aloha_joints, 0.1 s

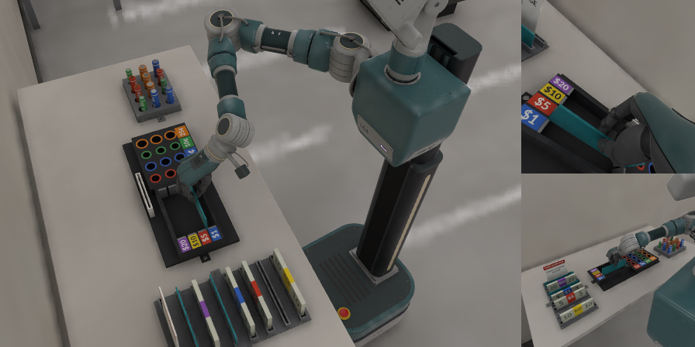R joints 87 55 -98 124 -140 78 -96, 521 -158 90, 7 -6 -100, 99 -14 8, 0, tips 15 40 124, 24 54 125, 6 54 125, -10 43 56, -22 42 51. Torso joints 690. Base. Camera 784 588 1179, -32 -52 -79, -86 51 1
[1.511, 0.966, -1.711, 2.163, -2.440, 1.358, -1.678, 0.00, 0.015, 0.040, 0.124, 0.024, 0.054, 0.125, 0.006, 0.054, 0.125, -0.010, 0.043, 0.056, -0.022, 0.042, 0.051, 0.690, 0.000, 0.000, 0.000]

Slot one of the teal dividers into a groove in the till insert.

[1.482, 0.953, -1.728, 2.153, -2.483, 1.354, -1.661, 0.00, 0.018, 0.053, 0.119, 0.022, 0.047, 0.122, 0.006, 0.049, 0.122, -0.010, 0.043, 0.055, -0.021, 0.041, 0.051, 0.690, 0.000, 0.000, 0.000]
